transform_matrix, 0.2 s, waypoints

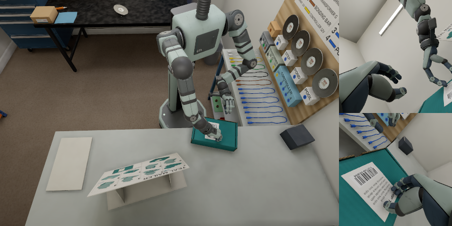R 537 -156 937, -2 3 -100, 58 81 1, 28, tips 14 21 104, 18 62 105, 3 62 105, -10 61 102. L 467 -24 1005, 82 -42 -38, -35 14 -92, 18, tips 13 -24 104, 20 -55 105, 5 -55 105, -8 -34 55. Base. Camera 775 -554 1874, -45 23 -86, 45 89 0
right matrix: -0.811 0.585 -0.017 0.537 0.584 0.811 0.026 -0.156 0.029 0.011 -1.000 0.937; gripper: 0.028; thumb: 0.014 0.021 0.104; index: 0.018 0.062 0.105; middle: 0.003 0.062 0.105; ring: -0.010 0.061 0.102
left matrix: -0.442 -0.355 0.824 0.467 -0.896 0.145 -0.419 -0.024 0.029 -0.924 -0.382 1.005; gripper: 0.018; thumb: 0.013 -0.024 0.104; index: 0.020 -0.055 0.105; middle: 0.005 -0.055 0.105; ring: -0.008 -0.034 0.055
base: 0.000 0.000 0.000

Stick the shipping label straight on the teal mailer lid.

right matrix: -0.808 0.589 -0.032 0.536 0.589 0.808 0.017 -0.161 0.036 -0.006 -0.999 0.925; gripper: 0.035; thumb: 0.010 0.017 0.105; index: 0.018 0.061 0.105; middle: 0.002 0.068 0.108; ring: -0.011 0.061 0.102
left matrix: -0.442 -0.355 0.824 0.470 -0.896 0.146 -0.418 -0.022 0.028 -0.923 -0.383 1.005; gripper: 0.019; thumb: 0.012 -0.024 0.105; index: 0.020 -0.054 0.105
